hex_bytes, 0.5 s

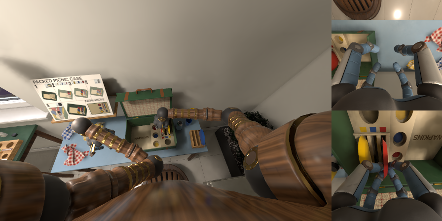R -44 913 430, -8 98 16, -79 -17 60, 6, tips 0 -13 177, 14 1 178, 1 13 178, -11 -1 179. L -418 785 232, 0 100 0, -61 0 -79, 65, tips 0 42 179, 42 0 179, 0 -42 179, -42 0 179. Base. Camera 1083, 0 84 54, 100 0 0

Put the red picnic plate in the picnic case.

80A7E6893800800800FFF800800800800800800800800800800800800800800800800800800AA4800800800800800800800800800800800800800800800
